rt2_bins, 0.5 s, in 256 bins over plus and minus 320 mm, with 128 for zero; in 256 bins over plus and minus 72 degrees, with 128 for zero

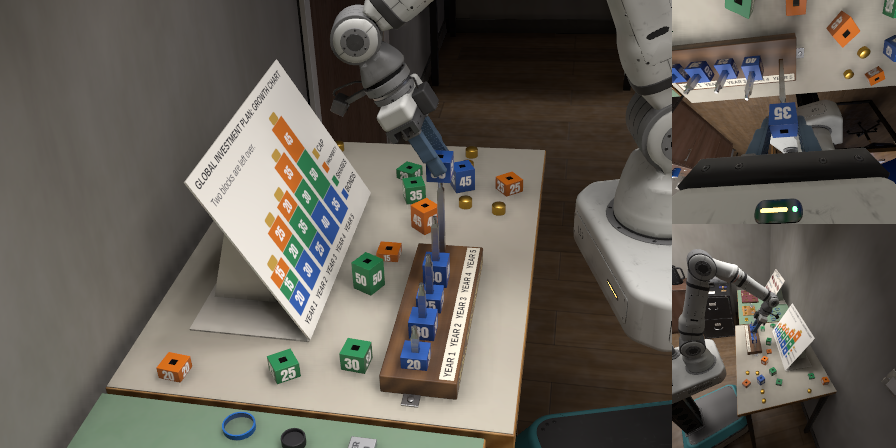R 407 -3 206, -47 16 -87, -31 -95 0, 35. Base. Camera 594 1162 861, -2 -84 -54, -99 8 -8

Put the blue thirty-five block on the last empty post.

0 128 128 118 128 128 128 253 128 128 128
